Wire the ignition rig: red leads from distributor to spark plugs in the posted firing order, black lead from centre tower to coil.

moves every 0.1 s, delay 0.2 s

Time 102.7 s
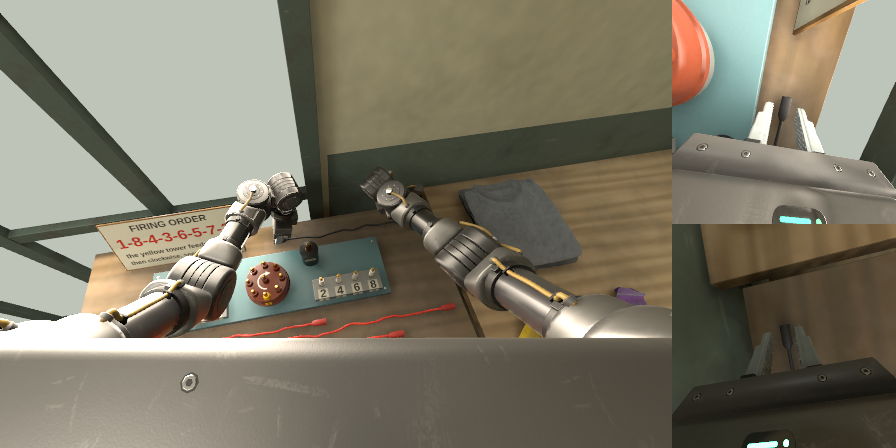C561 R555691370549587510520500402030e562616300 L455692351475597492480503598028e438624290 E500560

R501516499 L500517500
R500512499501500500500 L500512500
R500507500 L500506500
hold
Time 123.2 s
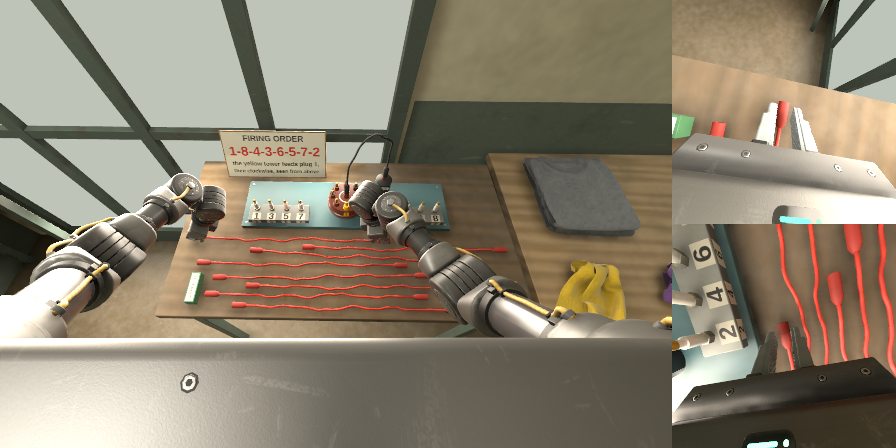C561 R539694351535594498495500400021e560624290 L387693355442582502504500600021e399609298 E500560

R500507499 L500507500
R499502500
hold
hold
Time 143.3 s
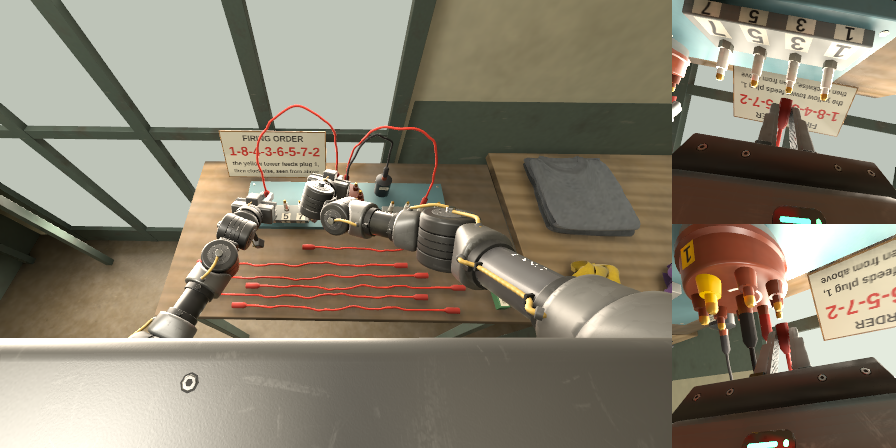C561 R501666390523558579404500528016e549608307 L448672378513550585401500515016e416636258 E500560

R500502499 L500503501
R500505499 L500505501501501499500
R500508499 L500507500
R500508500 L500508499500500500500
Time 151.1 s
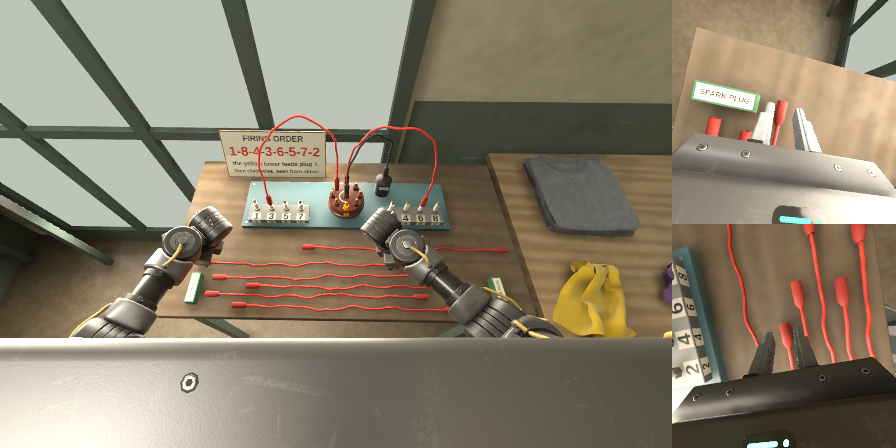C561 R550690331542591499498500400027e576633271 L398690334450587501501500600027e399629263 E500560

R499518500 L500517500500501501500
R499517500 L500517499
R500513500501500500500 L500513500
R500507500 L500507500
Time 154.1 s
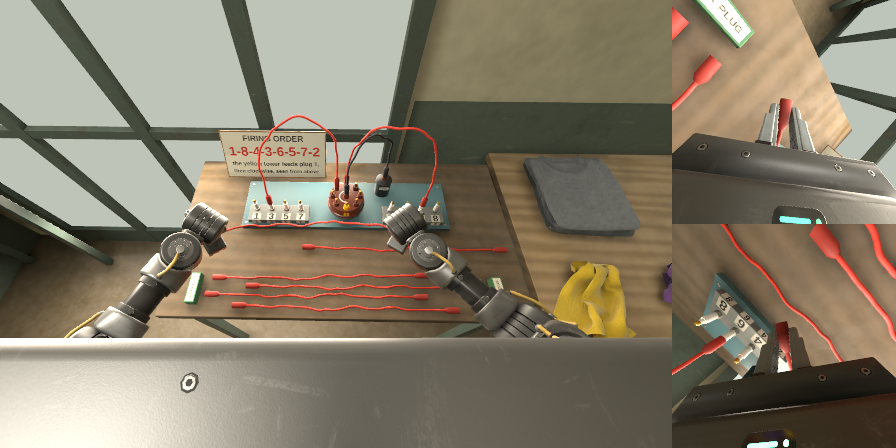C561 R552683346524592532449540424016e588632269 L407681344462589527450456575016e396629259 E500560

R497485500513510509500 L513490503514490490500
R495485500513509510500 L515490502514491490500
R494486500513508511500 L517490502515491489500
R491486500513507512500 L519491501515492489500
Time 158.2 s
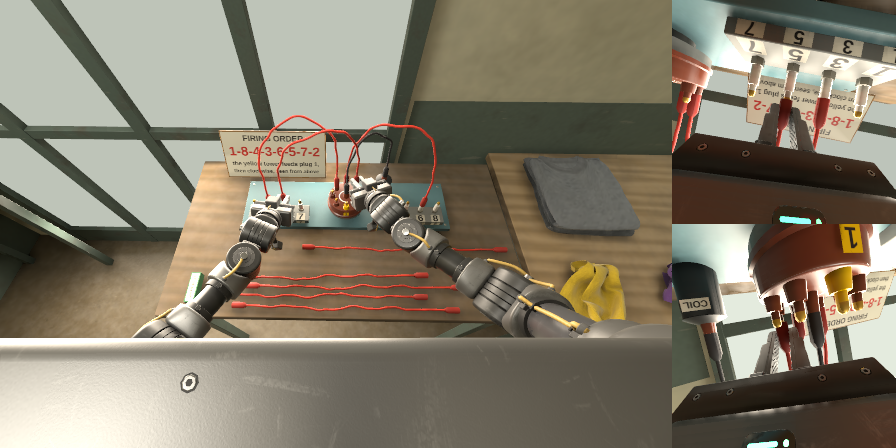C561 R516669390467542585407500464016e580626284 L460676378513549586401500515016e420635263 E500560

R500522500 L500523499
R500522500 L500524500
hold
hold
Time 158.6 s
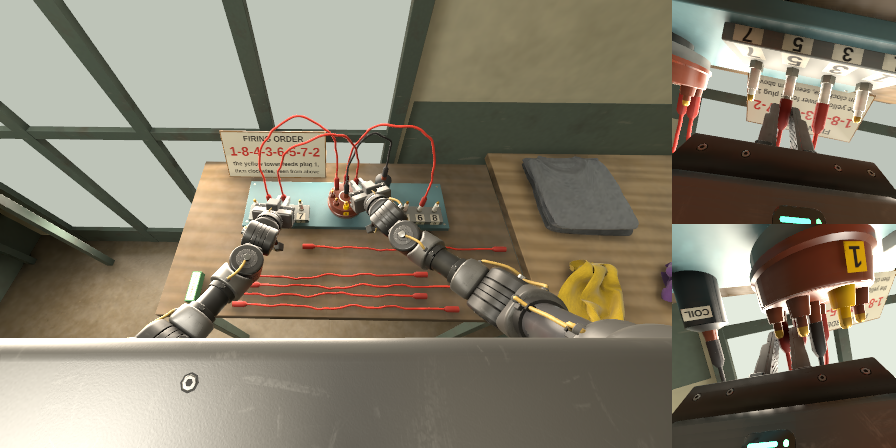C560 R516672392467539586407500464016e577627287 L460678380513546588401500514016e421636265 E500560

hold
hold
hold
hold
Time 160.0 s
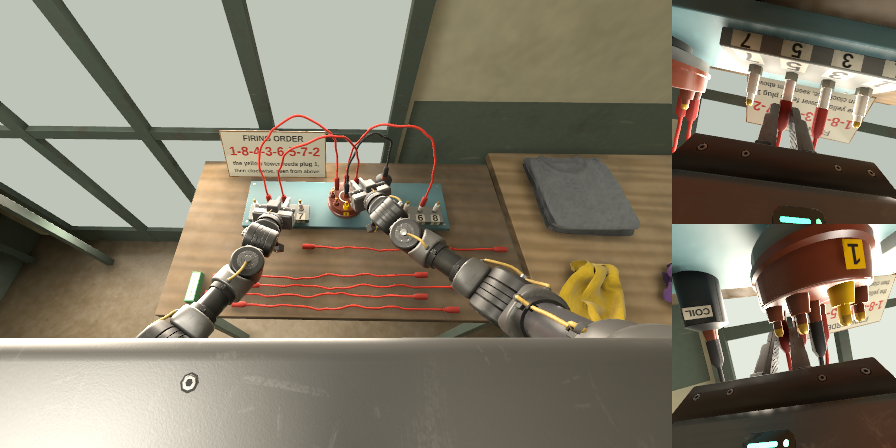C561 R516671391468542585407501464016e578626285 L460679380513545588401500514016e421636263 E500560

L500498498
hold
hold
R500498499 L500498499
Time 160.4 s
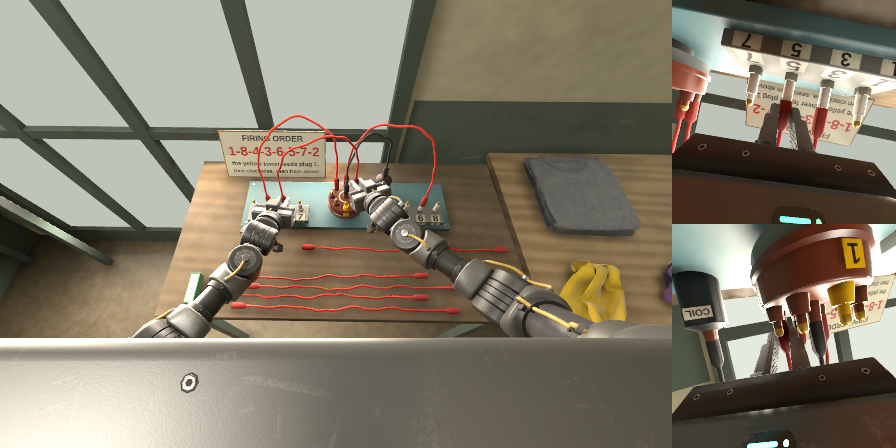C561 R516671389467543584407500464016e580627283 L460678377513550586401500515016e420635262 E500560

hold
R500498499501500500510 L500498498500500500510
R500498499501500500508 L500498499500500500508
hold
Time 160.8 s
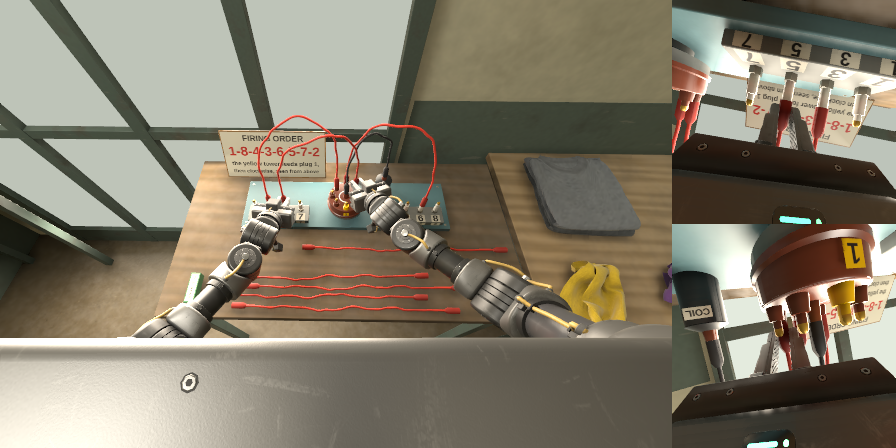C561 R516671389467543584407500464016e579627283 L460679378513550586401500515016e420635262 E500560

hold
R501501497 L500500497
R503498493 L499497493
R506494485 L498493485
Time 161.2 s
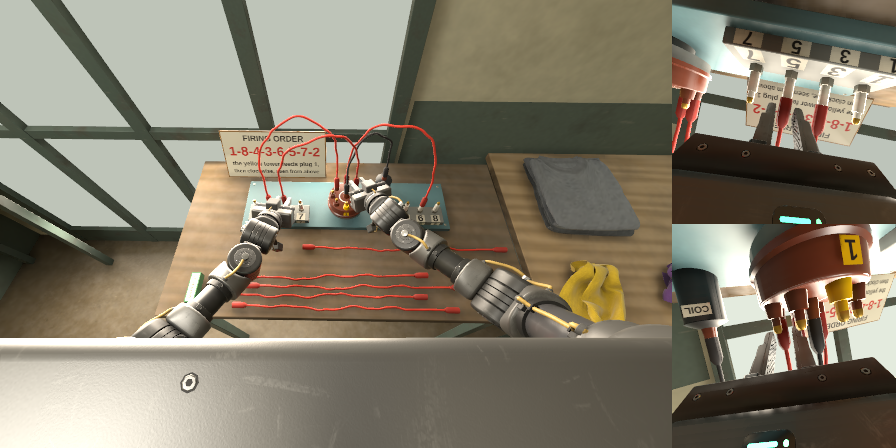C561 R516670390467542585407501464024e579627284 L460678378513550586401500515024e420635263 E500560

R510491477499500500500e523502486 L497489476
R516491472498499498500 L497490471499501502500
R522494471497497495500 L498493473499502504500
R529499474494494492500 L500498480497504507500
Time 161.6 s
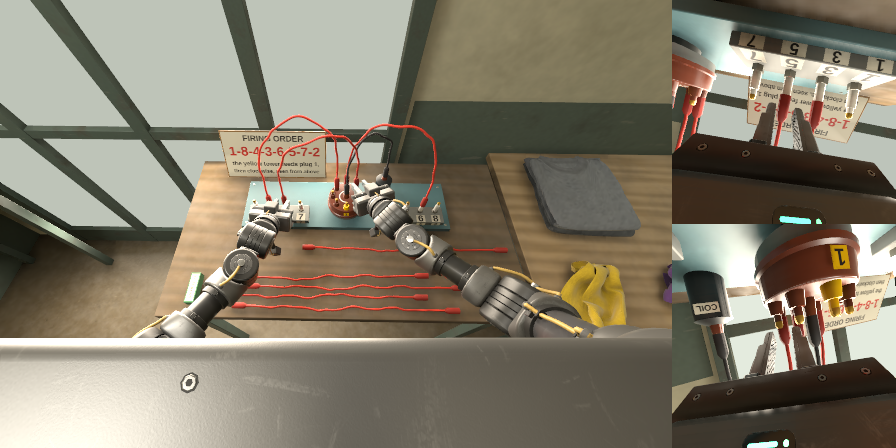C561 R518668384467543584407500464024e585628280 L459676372513550585401500515024e417636257 E500560

R535504478492492488500 L502503486496505510500
R539506481490491485500 L504506491495506512500
R541508482489491484500 L505507493494507513500
R542508482489490484500 L504507494493507513500
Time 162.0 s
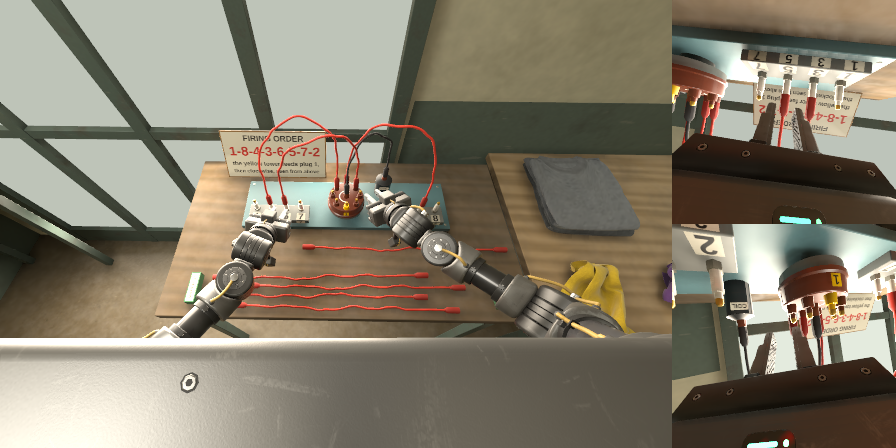C561 R528667373467552579410507457024e600625275 L459674364512554583402492519024e413636252 E500560

R542508482489490484500 L504507495492508513500
R543507483489490484500e530474510 L504508496491508513500
R543508483488490484500 L504508497490509513500
R544509484488490484503 L505508498489510513503
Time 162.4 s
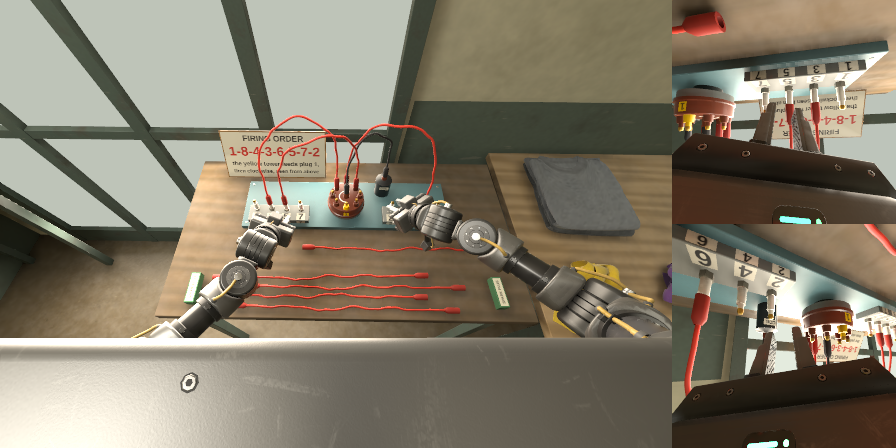C561 R545670366470569566419519444024e614617276 L461677361509563577408477530024e413635255 E500560

R544509484488490484500 L505509498488511513500
R543509485489491485500 L506509498487511513500
R542509486489491485500 L505508499487511513500
R541509488489491485500 L506508499487512512500
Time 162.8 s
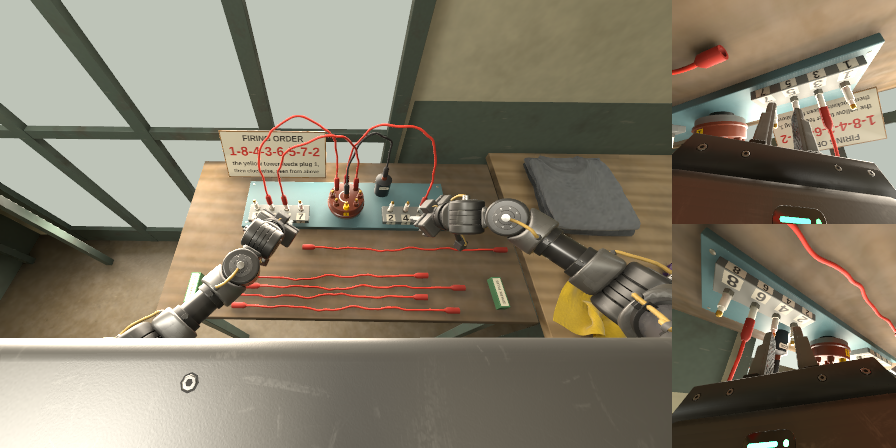C561 R559673360478582553431525432026e623607279 L462680360507574567416468544024e413634262 E500560

R539509489489491486500 L506508499487512512500
R539509489490491486500 L507508498486512511500
R539509489490491486500 L507507497487513511500
R538509490490492486500 L507506496487513510500
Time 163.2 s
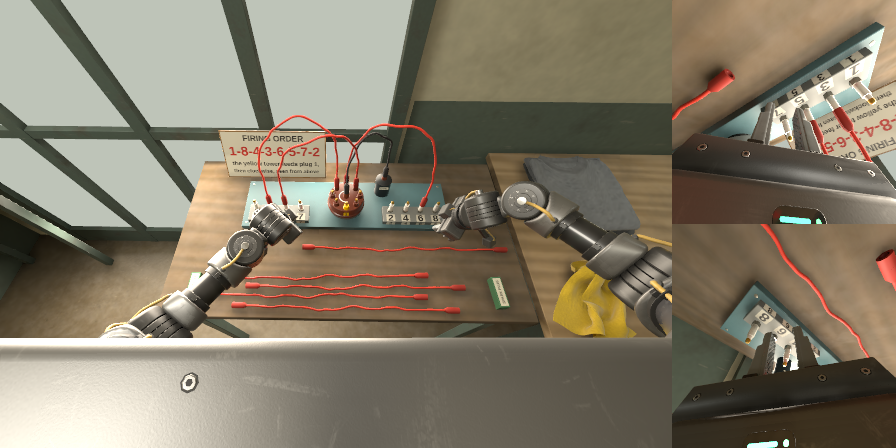C561 R576676354490592538445527421027e626601283 L464683360502585553431463562027e418633269 E500560

R538509491490492486500 L508506495487513510500
R537509492490492486500 L509506494486513510500
R537509493490492486500 L509506493487514510500
R538510492490492485500 L509506491487514510500
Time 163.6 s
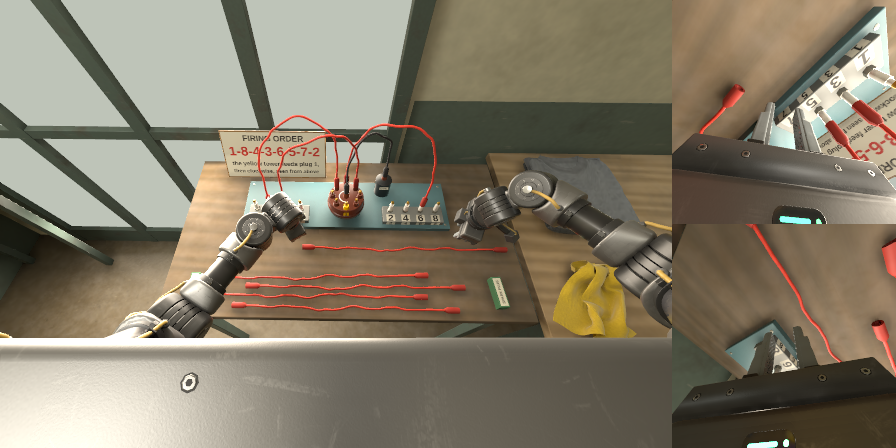C561 R591680350504597525460524412027e627597287 L467686359497593537449467579027e427632275 E500560

R539510492490493485500 L510505489487514509500
R539510492489493485500 L511504488487514509500
R539510493489493485500 L512504486487515509500
R538510493489492484500 L511504485488515509500
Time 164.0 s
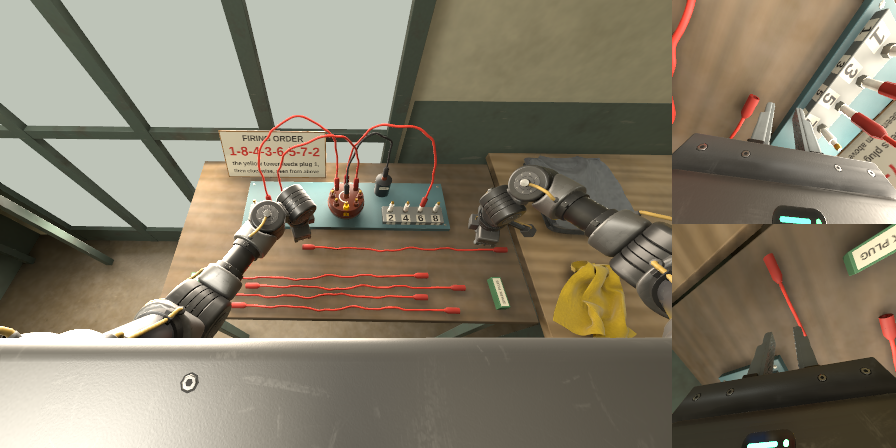C561 R606684347521597513475518405027e625596291 L471688355489597521469477592027e436630281 E500560

R537509494490492485500 L512504485488514508500
R531508495491494487500 L510503487490512507500
R523506497493496490500 L507501490493509505500
R513503498496497494500 L504501493496505503500
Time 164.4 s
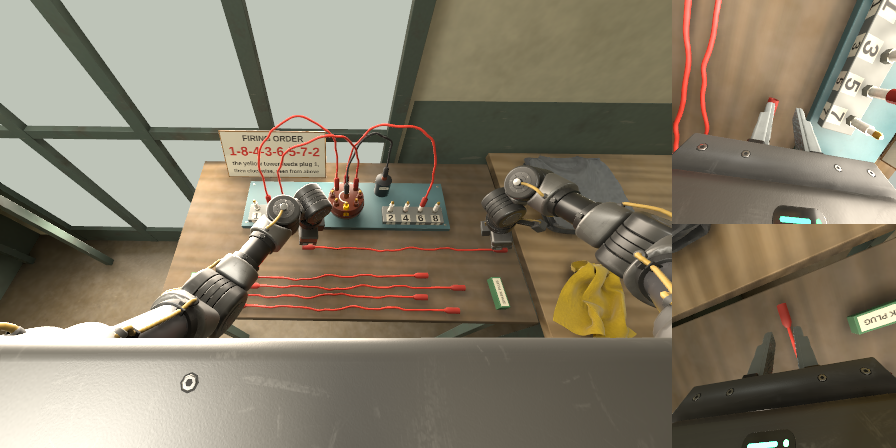C561 R623688344541591501489506401027e621596295 L476690349479598506494493600027e443627285 E500560

hold
hold
R500500500 L500499500500500500500
hold
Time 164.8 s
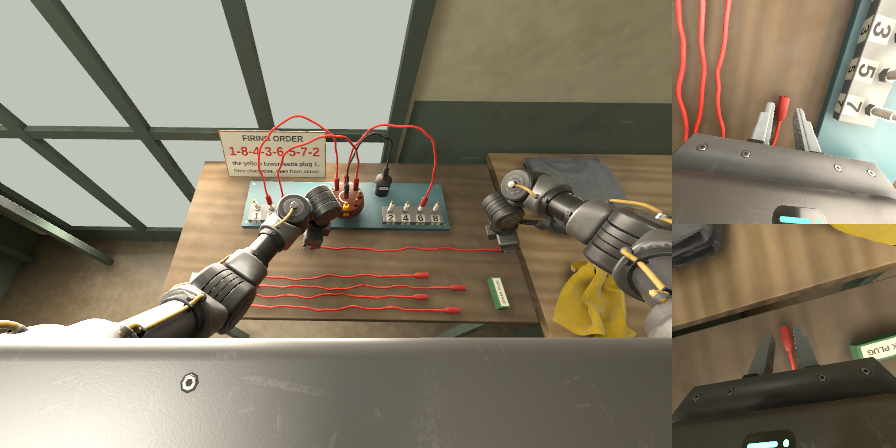C561 R630690343550587497494500400027e618596298 L478691346474597501502500600027e447626286 E500560

R500501500500500500494 L500501500500500500494
R499505500500499500500 L500505500
R499510500500498500500 L501510500500499500500
R499516500500497500500 L501515500
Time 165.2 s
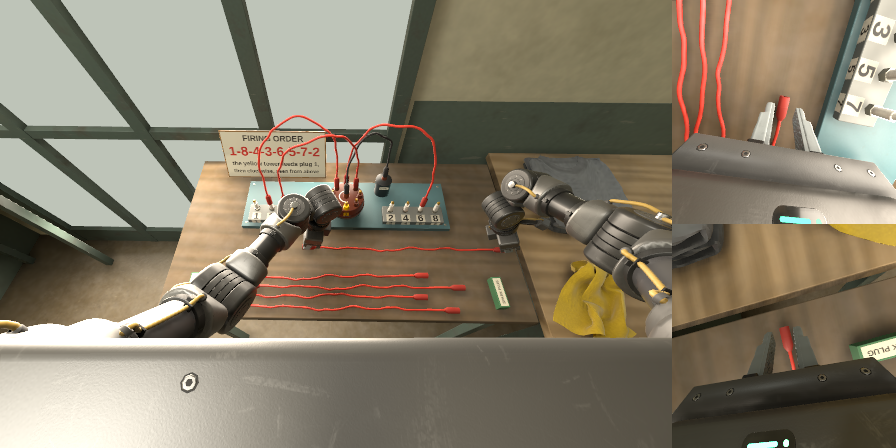C561 R630690343550587497494500400027e618596298 L478691346474597501503500600027e447626286 E500560

R499518501500497500500 L501517500
R499516501 L500516500
R499512501 L500512500
L500507500
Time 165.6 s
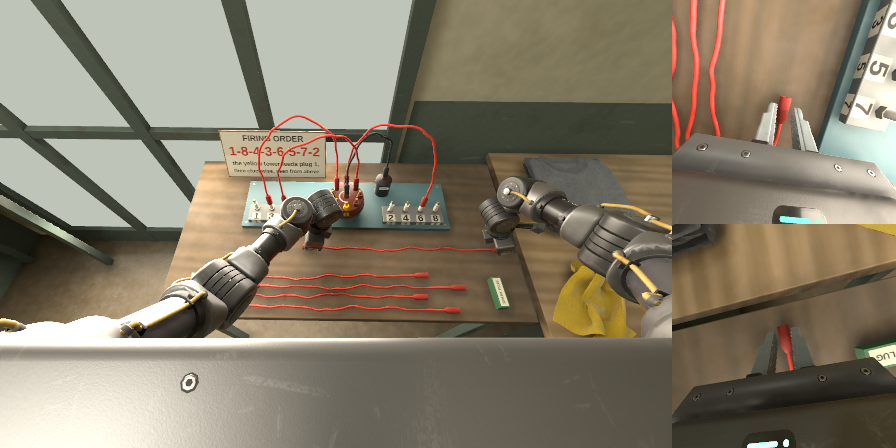C561 R630696343550587498497500400021e616598298 L478696346474596500502500600021e447625288 E500560

hold
R500500500
hold
R500500499500500500479 L500500500500499500479
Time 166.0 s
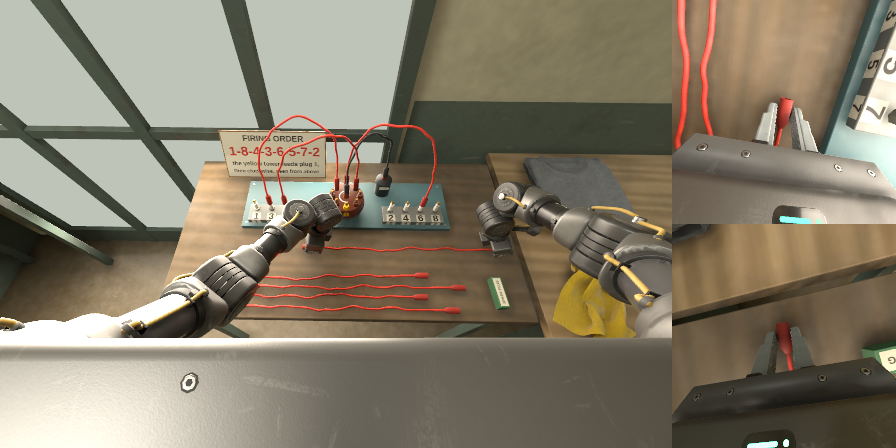C561 R630699343550587499498500400021e614600298 L478699346474596500502500600021e447624289 E500560

hold
hold
R500500500
hold
hold
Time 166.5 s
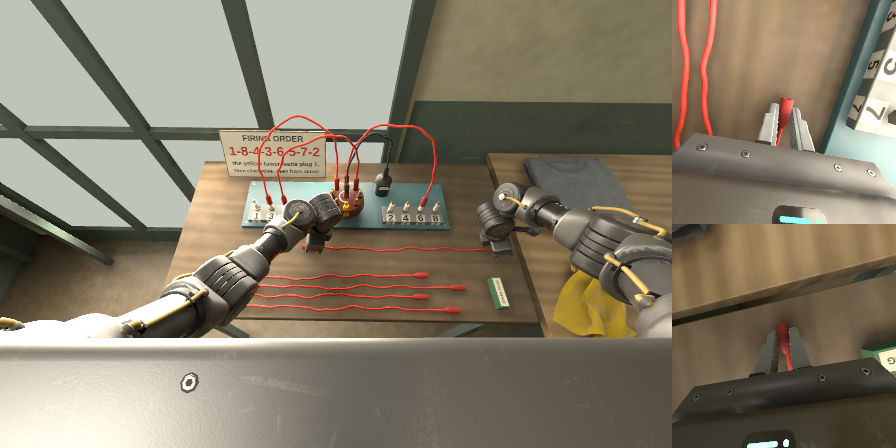C561 R630699343550587499498500400016e614600298 L478699346474596500501500600016e447624289 E500560

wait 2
R499497500501500500500 L499496500
R498493501502501500500 L499492501502499499500
R497488502504504501500 L497487503505496498500
R495485503506507503500 L495484505507493497500
R492485504509510504500 L493483507510490496500
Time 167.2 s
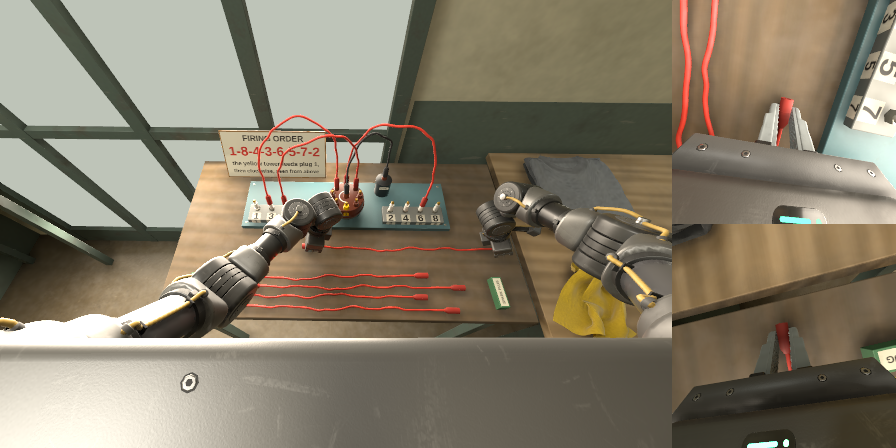C561 R629698343550587500497501400016e615599297 L478698347474597501500499600016e447624288 E500560

R489486504510512505500 L492482508512487495500
R487487503511514506500e512495493 L491482506513486494500
R486486502511514507500 L491482504512485493500
R486487501511514508500 L492483500511486492500
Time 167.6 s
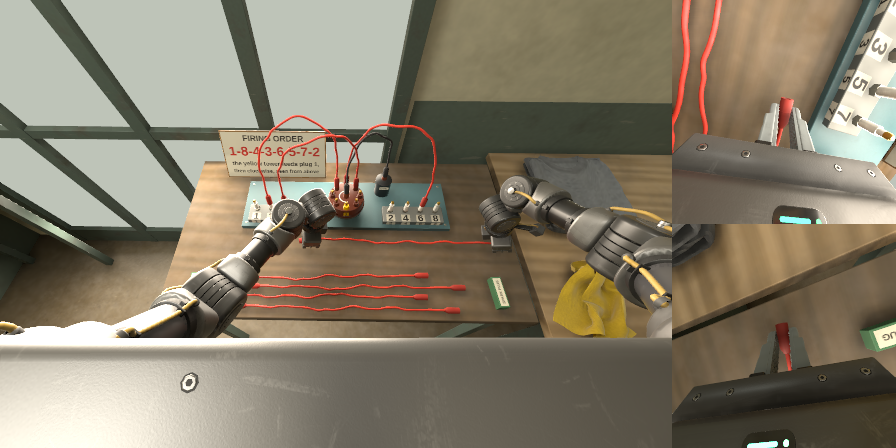C561 R627693345547588503487510401016e619598295 L477692349478597509490489599016e441628284 E500560

R486487499511513508500 L493483499511486492500
R485488499512513509500 L494483499512486491500
R484488499512513510500 L494484499512486491500
R483489500512512510500 L495484499512488490500
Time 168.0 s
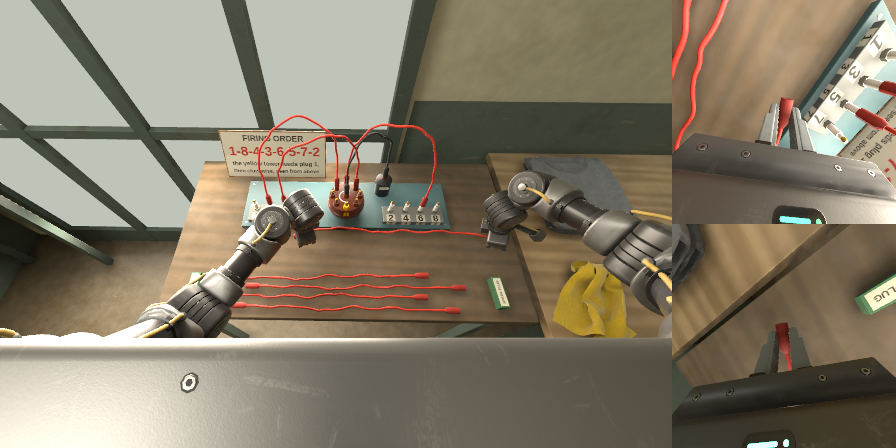C561 R621687345538592509465524410016e625596291 L473684350486596522466474590016e434631277 E500560

R482490500513512510500 L496485499511489489500
R483491500513511511500 L496486500511490489500
R483490501514511511500 L496487501512490489500
R482490502514510512500 L498488500512492489500
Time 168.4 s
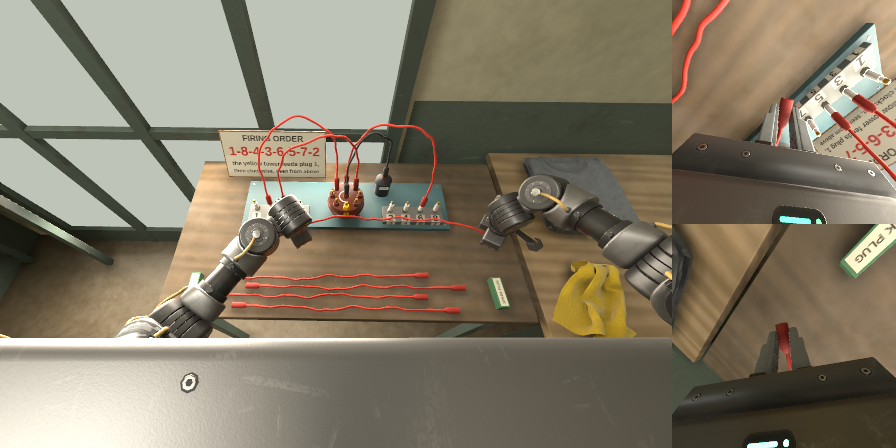C561 R614682345528594520446532422016e630596284 L471678350494593536447466578016e425633270 E500560

R481491501514510512500 L499488500512493488500
R479491501513509512500 L501489499512495487500
R478492501513509512500 L503489500511496487500
R475492502514509513500 L505489500511498487500
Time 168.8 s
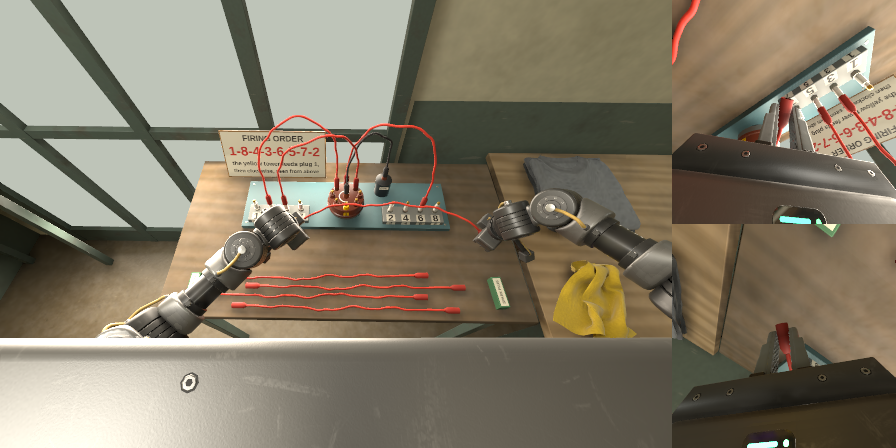C561 R608679346519593532432536436016e635596275 L470673350501587548434464566016e414633267 E500560

R475492502514508513500 L506489501511499486500
R473492503514508513500 L508491501510501485500
R471492504514508513500 L510491504510502485500
R468493506514508513500 L512491508510503484500
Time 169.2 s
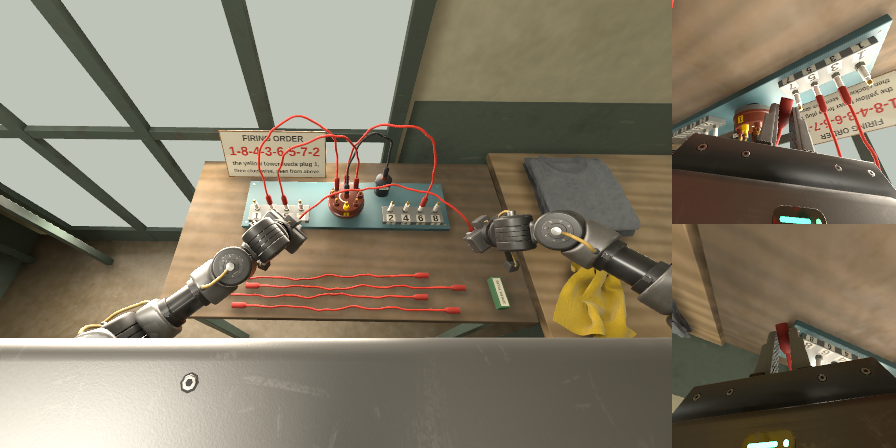C561 R599676346509588547419534452016e638598267 L471669350513578561425467558016e405631264 E500560

R467493509514508513500e491515490 L513492512509504484500
R466493513513508513500e486519493 L515493517508506483500
R466492515513507513500e482522495 L517493520508508483500
R465493516513507513500e477526496 L518493521507509483500
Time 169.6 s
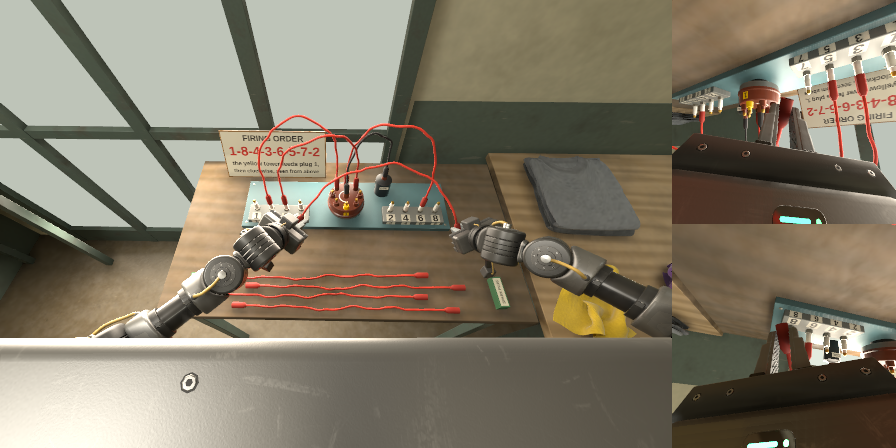C561 R586673349499577564408524469016e636603262 L476665353533562571420478556016e402631260 E500560

R465494516513506512500 L519494522507509483500
R464495517513506512500 L520495524507509483500
R465496518512506511500 L520496524506509484500
R469496522510505509500 L520497525505508487500
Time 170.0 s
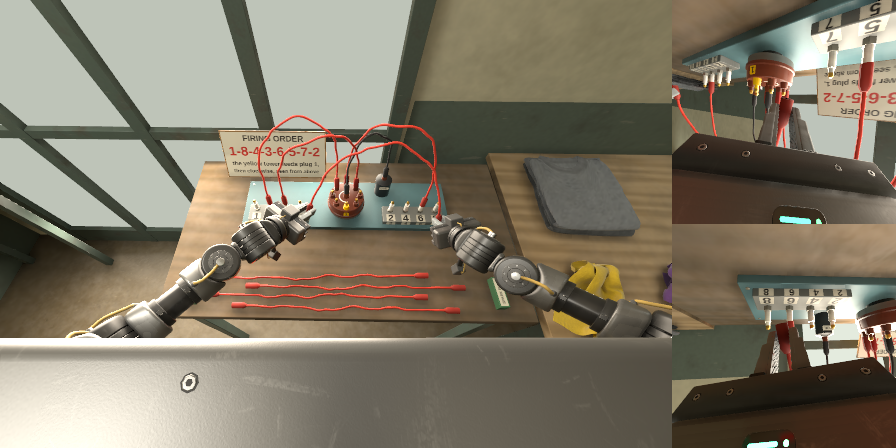C561 R572670355493564576403512481016e628612260 L483663361553545572423490563016e403630264 E500560

R476498525508503507500 L520498527504507490500
R484501529505502504500 L519501529503504494500
R491504531 L518504528501502497500
R496506527 L515506523
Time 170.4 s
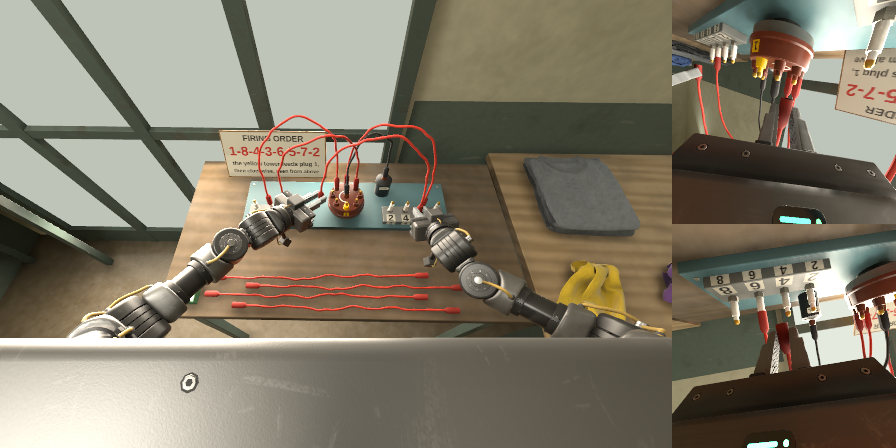C561 R560669363491552585401501489016e615621262 L492661371568529568430499571016e409629273 E500560

R498507521e491499517 L512507518
R498506513 L507506511
R499504507 L504505506
R500502503 L501502503
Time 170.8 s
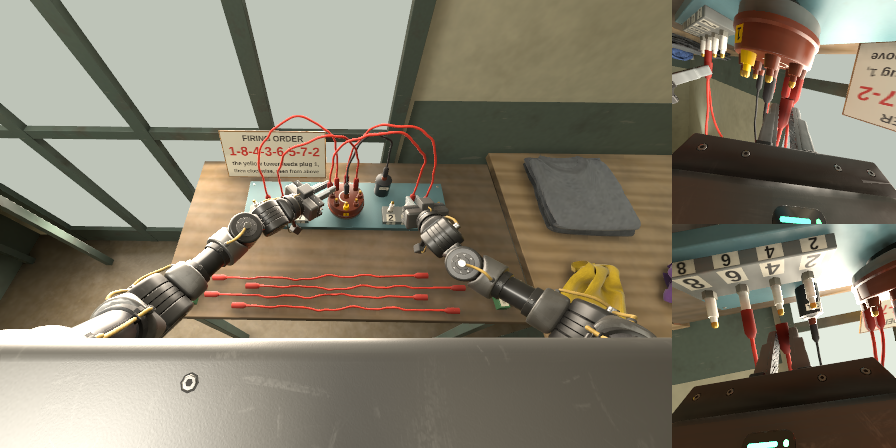C561 R557671374491550586401500490016e608623269 L497664380570526567431500572016e417627282 E500560

hold
hold
hold
R499502499 L500502499
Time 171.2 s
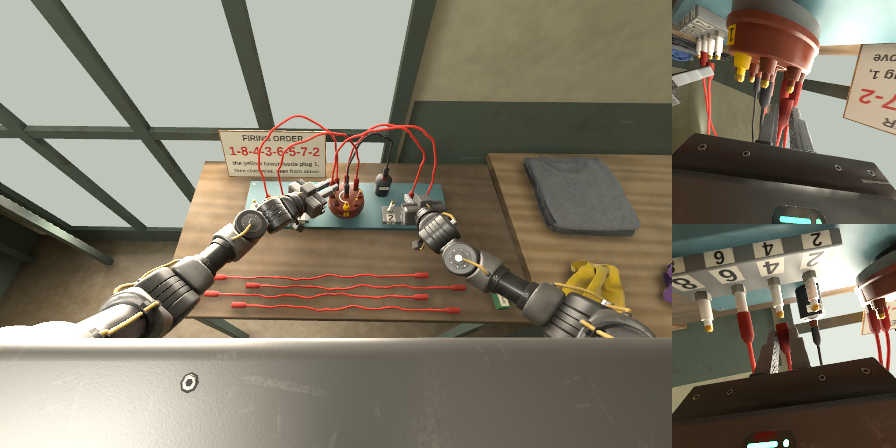C561 R557672376491550586401500489016e608623271 L499665382570526567431500572016e420626284 E500560

R499504499501499500500 L499505499
R499507499 L499507499
R500507499 L500508500
R500507499 L500508500
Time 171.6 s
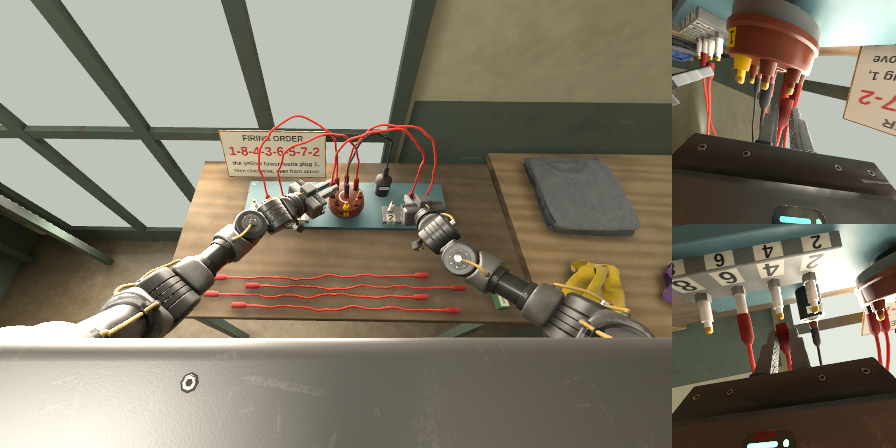C561 R557673376491550586401500489016e607623271 L499666382570526567431500572016e420627284 E500560

R500506500 L500507500
R500504500
hold
R500503500
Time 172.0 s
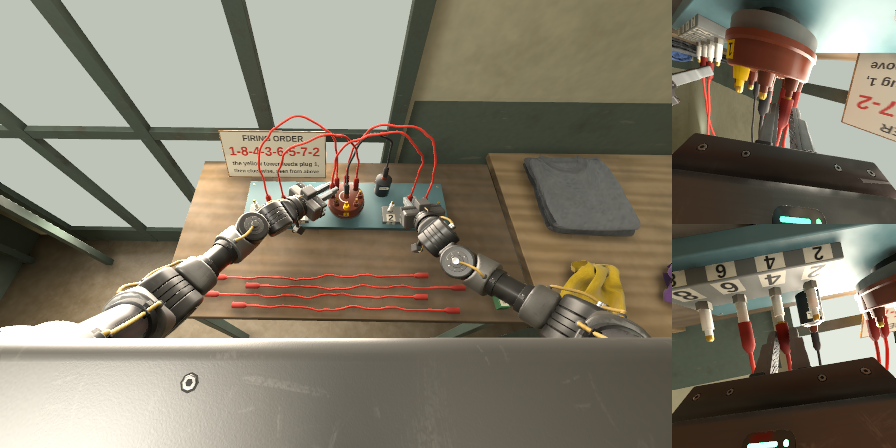C561 R557676376490549586401500489016e606624271 L499668382570526567431500572016e421627285 E500560

hold
hold
R500510500 L500510500
R500517500 L500517500
R500522500 L500522500
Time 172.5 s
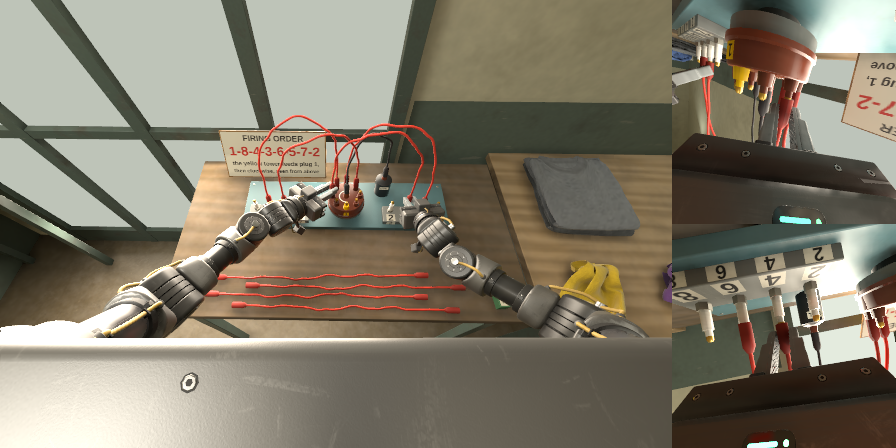C561 R557676376490549587401500489016e606624271 L499668383570525567431500572016e422627285 E500560

R500524500 L500525500
R500524500 L500525500
R500521500
hold
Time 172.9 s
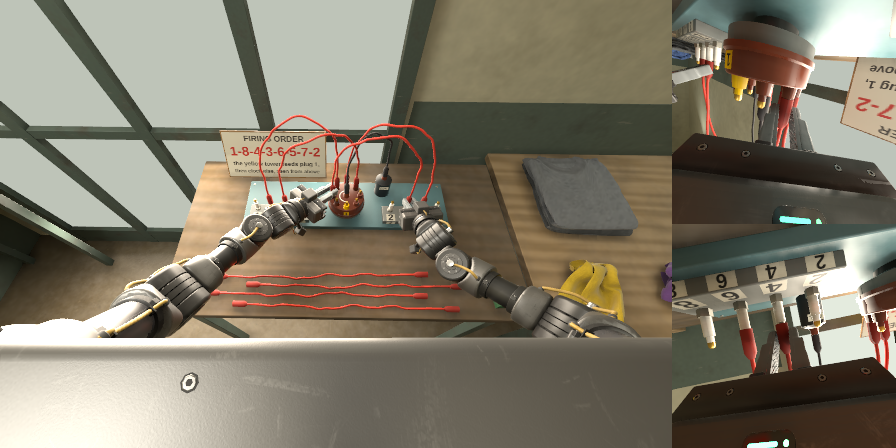C560 R557678378490546588401500489016e603625273 L499671385570523568431499572016e425626288 E500560

hold
hold
R500510500 L500510499
R500501500 L500501499
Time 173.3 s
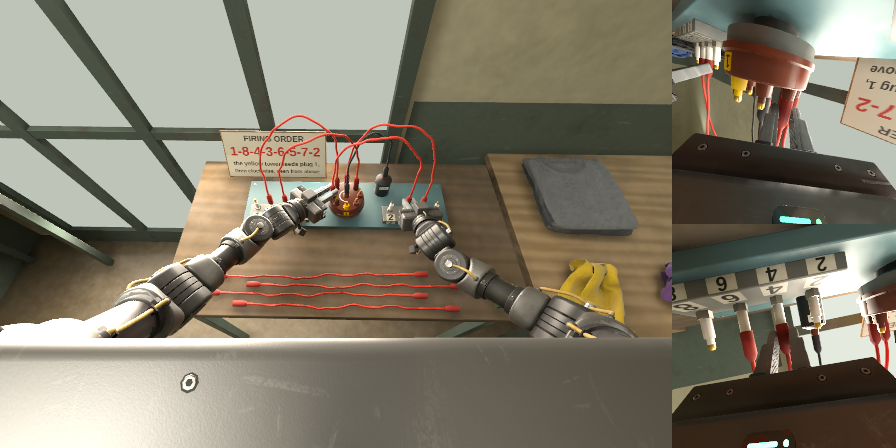C560 R557679379490545589401500489016e603626273 L499671385570521568431499572016e426626289 E500560

R500499500 L500499499
hold
R500498500
L500498499
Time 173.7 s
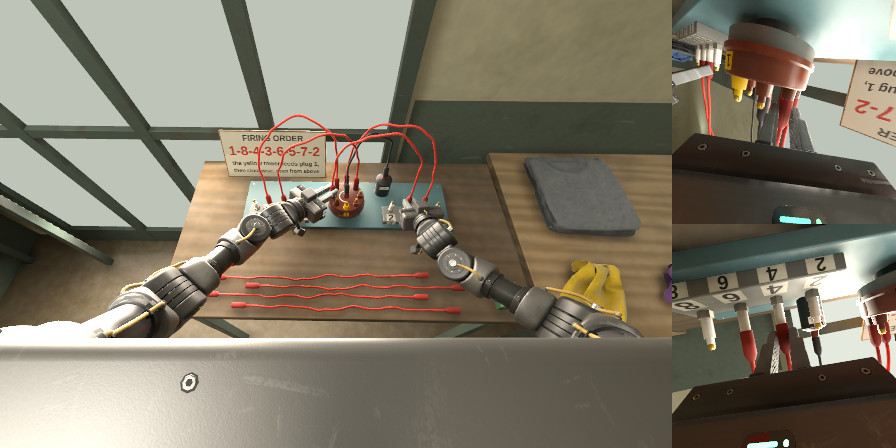C561 R557678376490549587401500489016e605625269 L499671382570525567431500572016e422627284 E500560

hold
R500498499500500500510 L500498499500500500510
R500498499500500500508 L500498499500500500508
hold
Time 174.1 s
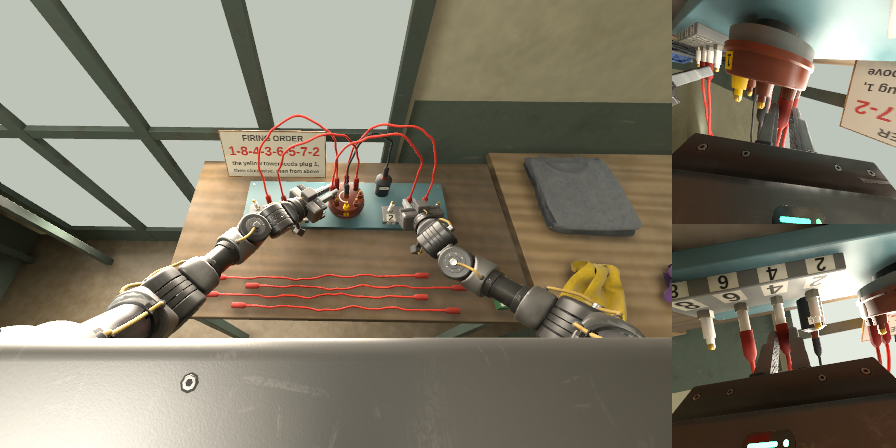C561 R557678375490550586401500488016e605624269 L499671382570526567431500572016e422627284 E500560

hold
hold
hold
R500500498 L497501498
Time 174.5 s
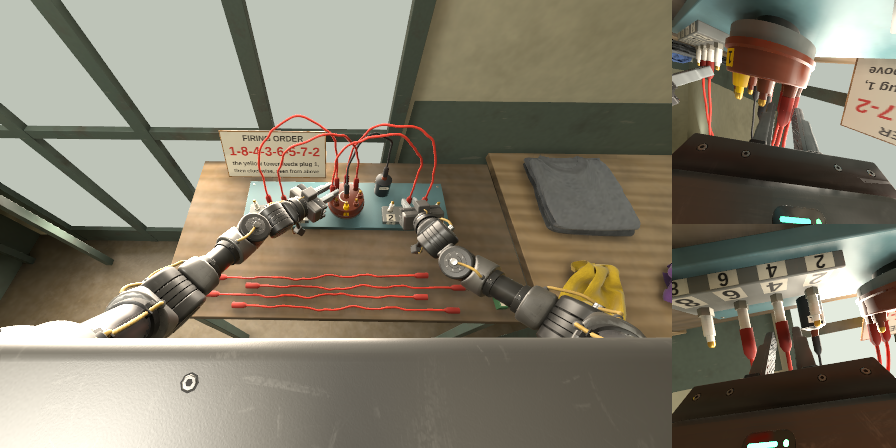C561 R557678376490550586401500489024e605624270 L499670382570526567431500572024e422627285 E500560

R500497493 L494499494
R502493485e510497492 L489496488
R503489476e516496486 L484492481
R504489471500500498500e517497483 L480493475501500503500
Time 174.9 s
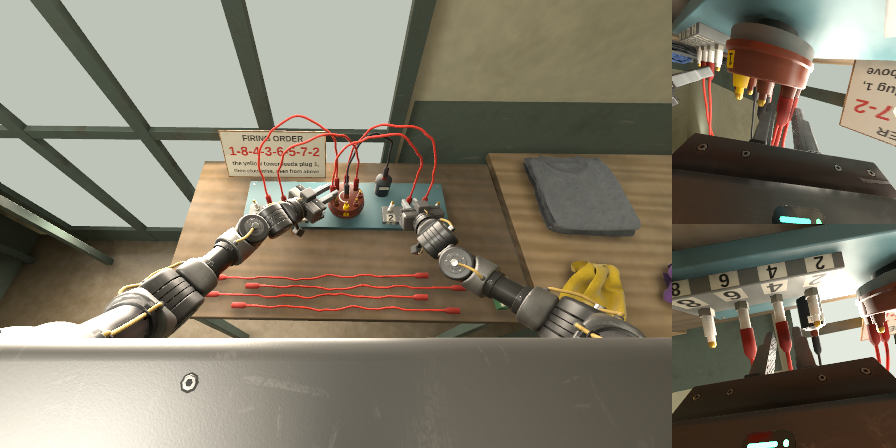C561 R557677375490550586401500488024e606624269 L498670381570527567431500572024e421627283 E500560

R502492470499499496500 L479495473502500506500e468503477
R501495473499497493500 L479498476503500511500
R501498478498496490500 L478501479504501516500
R500501481498496487500 L479503482504500519500
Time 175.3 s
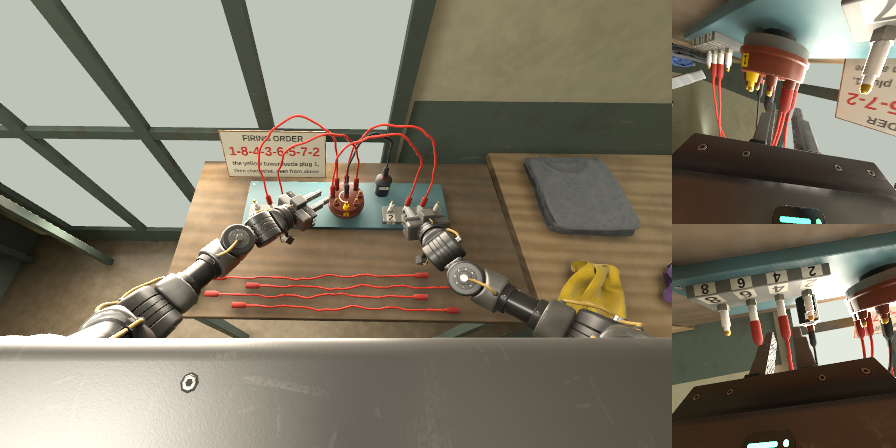C561 R558673365491551586401503488024e612623263 L491668373568528567431497572024e411629275 E500560

R501501483497496486500 L478505482504500520500
R500501482497495486500 L478505482504499520500
R500501482496495486500 L477505481503499521500
R499503482495496486500 L477505481502498521500
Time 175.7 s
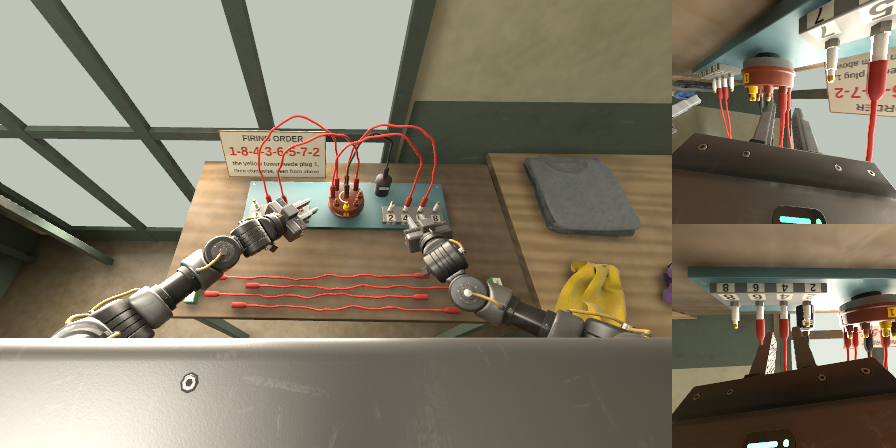C561 R558673357494554584403516483024e614623260 L483668366561539569433479571024e400628269 E500560

R500503483494496486500 L477506481501497521500
R500504483493495486503 L476507480500497521503
R501504483493495486500 L476506480499497521500
R500505483492495486500 L475507479498496521500
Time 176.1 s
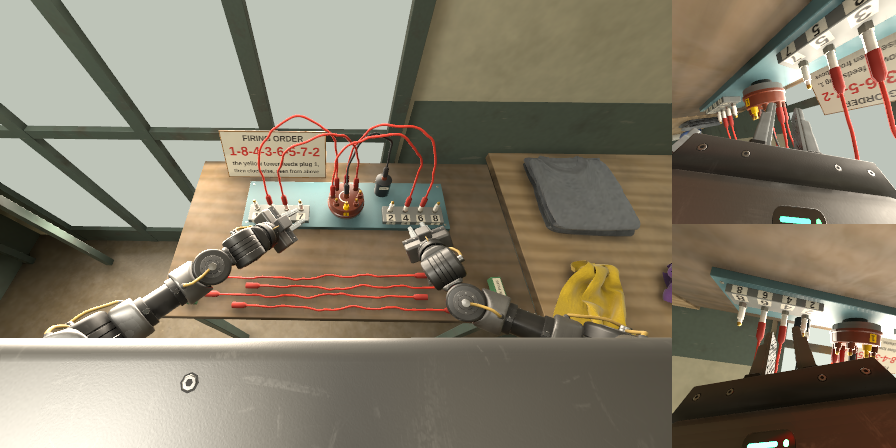C561 R558674350500559580409533475024e614623259 L474670358547552571441458569024e394627264 E500560

R500506483490495486500 L474508480497496520500
R500507484489494486500 L474509479494496520500
R500507485488493486500 L473509480492496519500
R501508486487493486500 L474510480491496519500
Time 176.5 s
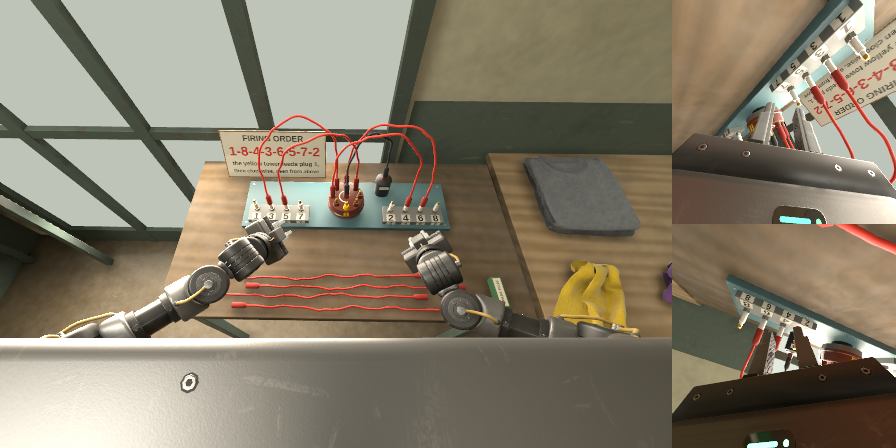C561 R558676342507568573420547463027e612624260 L463673349525565572454443568027e391627259 E500560

R501509486485493487500 L473510481490496518500
R502510487485492488500 L474510482488496517500
R502510488484492488500 L474509483487497515500
R502510489484491489500 L474510484486498514500
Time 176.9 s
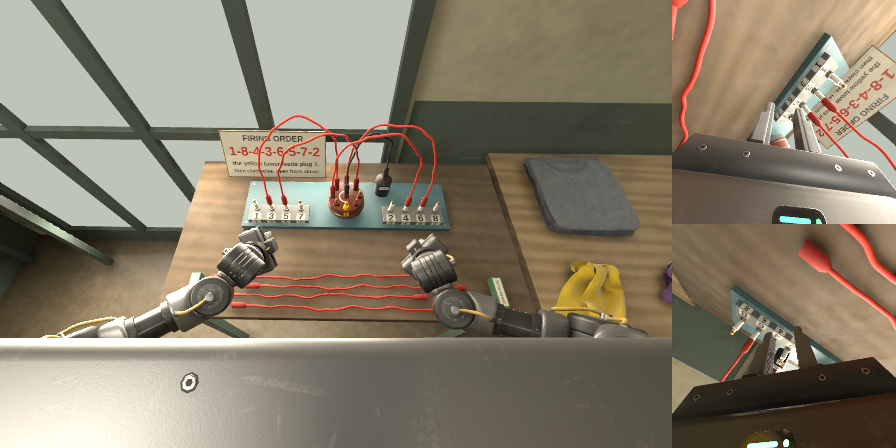C561 R558679336514578561434553447027e610624264 L452677341503577564466440573027e391626259 E500560

R502509489484491490500 L474510485485499514500
R503509489484490490500 L475510485485499513500
R503508491484490490500 L475509485484500512500
R503508491483490491500 L475509487484501512500
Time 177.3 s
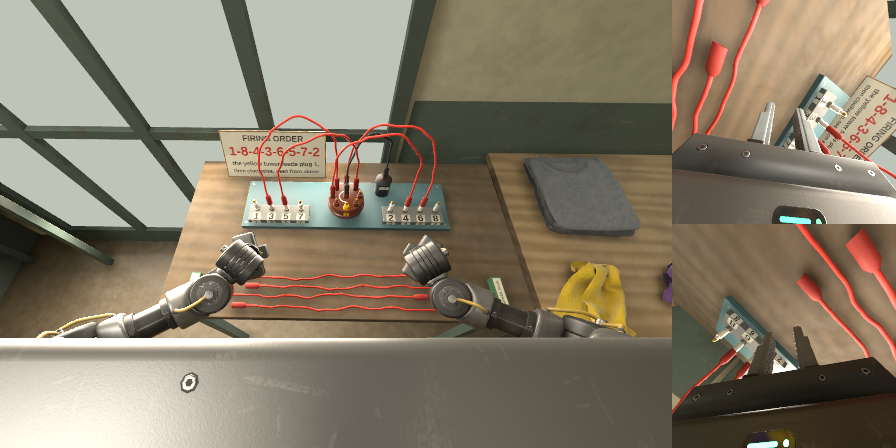C561 R559683332520587545450548429027e607626262 L442681334485586549475449582027e391626260 E500560

R503508492483490491500 L476508488484502511500
R504507492484489491500 L476508489485502510500
R505507493484489492500 L475508488485503510500
R505506492484489492500 L475508489485504510500
